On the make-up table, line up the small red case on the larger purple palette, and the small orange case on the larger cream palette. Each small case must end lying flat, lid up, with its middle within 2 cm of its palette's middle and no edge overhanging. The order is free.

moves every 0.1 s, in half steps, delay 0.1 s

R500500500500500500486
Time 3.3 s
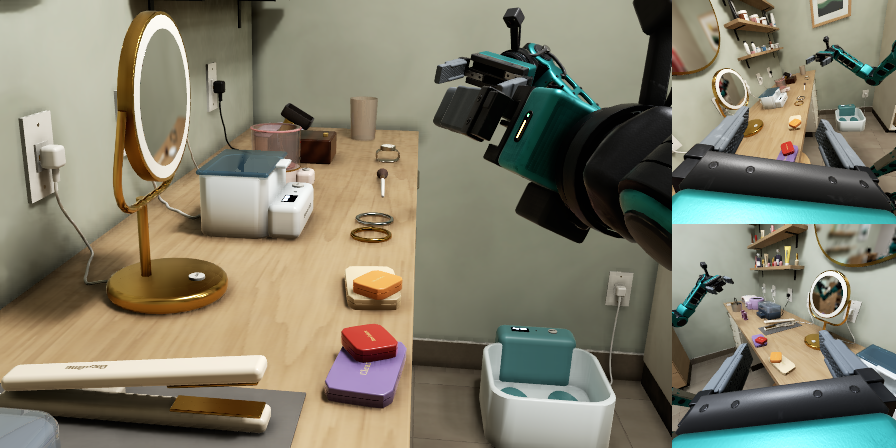C517 R548529520437507423423480561094e633570533 L529523376482507598590542513094e592569316

R497504492502502498500
R493510479503504495500
R486518462504506489500
R477526445506508485500
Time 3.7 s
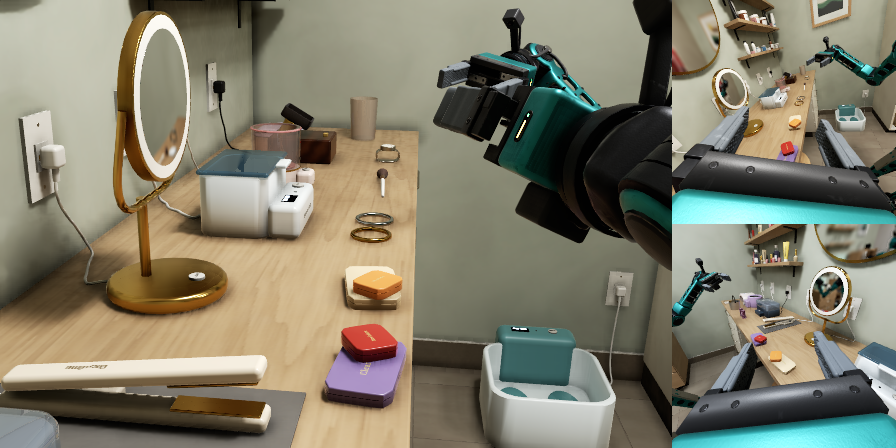C517 R547530517436510424424481562080e634570532 L529523376482507598590542513094e592569316

R473534429509512480500
R469538420511514478500
R468540414511514478500
R466542414511516478500e488480516
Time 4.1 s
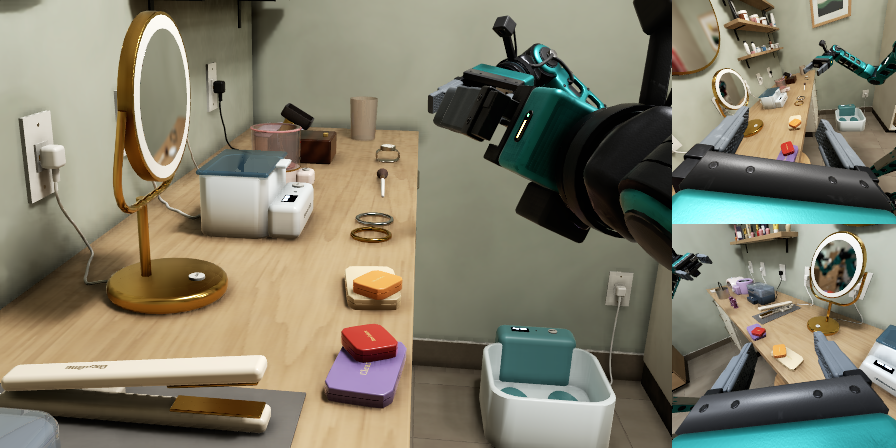C517 R541538500432525432428488568080e636570533 L529523376482507598590542513094e592569316

R466542414510516476500e471476519
R468540414510516476500e452476518
R469540416512516476500e432484506
R469542416512514476500e413500485
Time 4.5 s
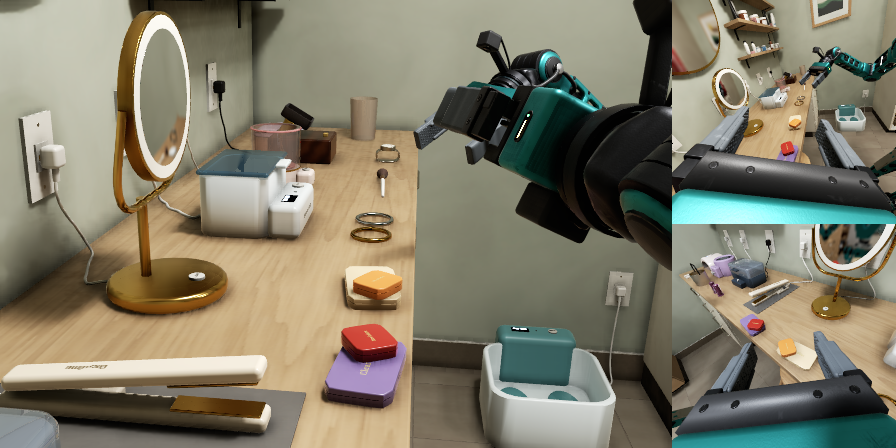C517 R534547481430543443434494575080e630565537 L529523376482507598590542513094e592569316

R468542414510514476500e399512465
R468540414510516476500e395518448
R469538416512516476500e395516433
R471538415513514478500
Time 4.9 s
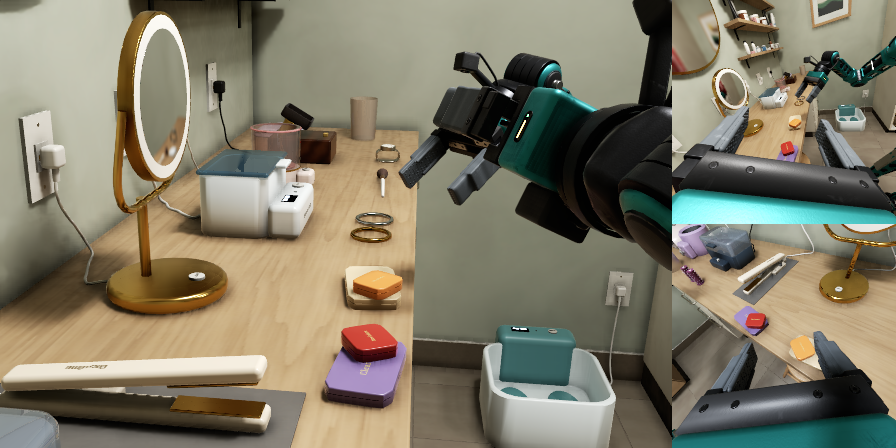C517 R527556462434560455443499582080e609567529 L529523376482507598590542513094e592570316

R470540414511514478500
R473540415510516476500
R473538417510514476500
R473536417511514478500e431478422
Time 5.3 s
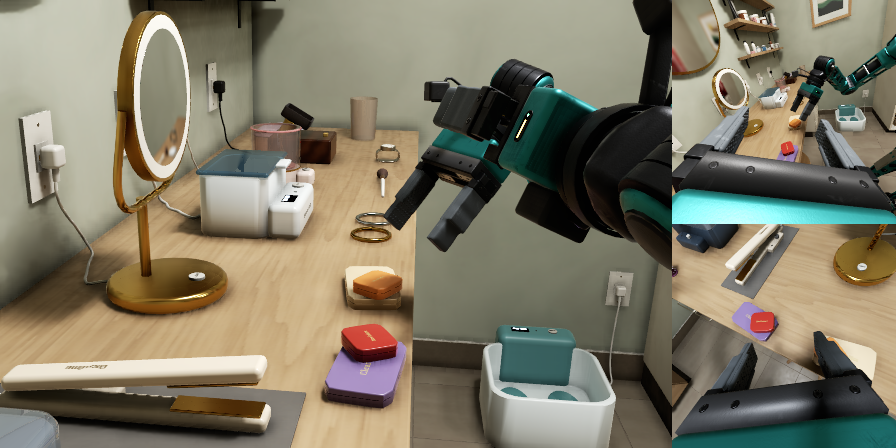C517 R521565443442575468453500588080e589568511 L529523376482507598590542513094e592569316

R479532428509512480500e441466444
R484524446508508485500e454464465
R488518463504506489500e469474472
R492512473503506493500
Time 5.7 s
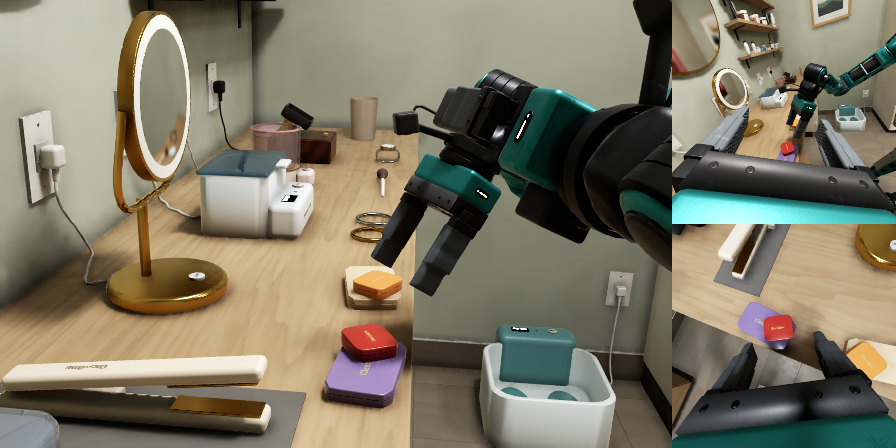C517 R516572428450584479460500592080e576562497 L529523376482507598590542513094e592570316

R495506483501502496500
R497504492e494490499
R498500498500500500500e495488507
hold
